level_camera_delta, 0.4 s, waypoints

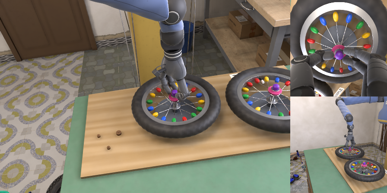R 41 671 740, 0 100 0, -47 0 88, 23, tips 0 -24 158, 15 22 160, -15 22 160. Camera 789, -8 67 74, 99 11 0

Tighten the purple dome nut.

R502499502499408500499t500500500i500500500m500500500
